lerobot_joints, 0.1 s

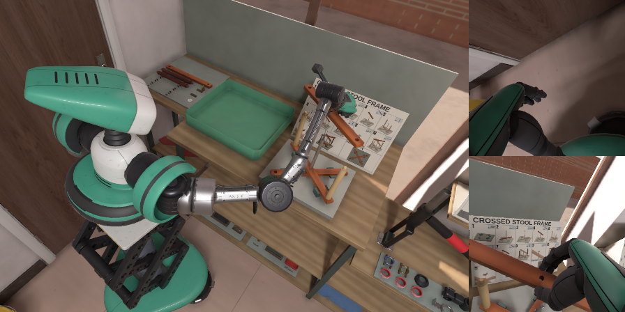R joints 93 54 -40 73 55 -86 42, 640 -428 1205, 28 23 -93, 85 -52 13, 24, tips 15 24 124, 23 62 126, 7 62 125, -10 43 56, -22 42 51. L joints -8 10 5 24 12 -20 97, -5 334 321, 5 -47 -88, 40 -80 45, 96, tips 15 12 123, 21 -106 124, 4 -106 125, -13 -107 122, -28 -104 102. Torso joints 232. Base. Camera -213 -608 1829, 54 38 -75, 62 -78 6
{"right_j1.pos": 93.0, "right_j2.pos": 53.8, "right_j3.pos": -40.0, "right_j4.pos": 73.0, "right_j5.pos": 54.7, "right_j6.pos": -86.0, "right_j7.pos": 41.6, "right_grip.pos": 25, "right_thumb_x.pos": 15.2, "right_thumb_y.pos": 23.5, "right_thumb_z.pos": 124.2, "right_index_x.pos": 23.5, "right_index_y.pos": 62.1, "right_index_z.pos": 125.8, "right_middle_x.pos": 7.5, "right_middle_y.pos": 62.2, "right_middle_z.pos": 125.4, "right_ring_x.pos": -9.9, "right_ring_y.pos": 43.1, "right_ring_z.pos": 55.8, "right_little_x.pos": -21.9, "right_little_y.pos": 42.1, "right_little_z.pos": 51.1, "left_j1.pos": -8.1, "left_j2.pos": 9.9, "left_j3.pos": 4.8, "left_j4.pos": 23.5, "left_j5.pos": 12.0, "left_j6.pos": -19.8, "left_j7.pos": 96.9, "left_grip.pos": 100, "left_thumb_x.pos": 15.1, "left_thumb_y.pos": 12.0, "left_thumb_z.pos": 123.1, "left_index_x.pos": 21.1, "left_index_y.pos": -105.7, "left_index_z.pos": 124.2, "left_middle_x.pos": 4.0, "left_middle_y.pos": -106.2, "left_middle_z.pos": 125.3, "left_ring_x.pos": -12.5, "left_ring_y.pos": -106.9, "left_ring_z.pos": 121.5, "left_little_x.pos": -28.1, "left_little_y.pos": -104.4, "left_little_z.pos": 102.2, "t1.pos": 232.0, "forward.pos": 0.0, "left.pos": 0.0, "turn_left.pos": 0.0}

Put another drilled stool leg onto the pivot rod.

{"right_j1.pos": 91.4, "right_j2.pos": 56.2, "right_j3.pos": -39.2, "right_j4.pos": 75.8, "right_j5.pos": 54.9, "right_j6.pos": -85.6, "right_j7.pos": 42.7, "right_grip.pos": 9, "right_thumb_x.pos": 19.9, "right_thumb_y.pos": 60.2, "right_thumb_z.pos": 109.3, "right_index_x.pos": 20.5, "right_index_y.pos": 42.9, "right_index_z.pos": 118.3, "right_middle_x.pos": 5.5, "right_middle_y.pos": 44.3, "right_middle_z.pos": 116.5, "right_ring_x.pos": -10.0, "right_ring_y.pos": 42.5, "right_ring_z.pos": 56.0, "right_little_x.pos": -21.4, "right_little_y.pos": 41.7, "right_little_z.pos": 51.1, "left_j1.pos": -8.2, "left_j2.pos": 9.9, "left_j3.pos": 4.8, "left_j4.pos": 23.7, "left_j5.pos": 12.0, "left_j6.pos": -19.8, "left_j7.pos": 97.0, "left_grip.pos": 100, "left_thumb_x.pos": 15.0, "left_thumb_y.pos": 12.0, "left_thumb_z.pos": 123.1, "left_index_x.pos": 21.1, "left_index_y.pos": -105.6, "left_index_z.pos": 124.2, "left_middle_x.pos": 4.0, "left_middle_y.pos": -106.2, "left_middle_z.pos": 125.3, "left_ring_x.pos": -12.6, "left_ring_y.pos": -106.9, "left_ring_z.pos": 121.5, "left_little_x.pos": -28.2, "left_little_y.pos": -104.4, "left_little_z.pos": 102.2, "t1.pos": 232.1, "forward.pos": -0.1, "left.pos": -0.1, "turn_left.pos": 0.0}
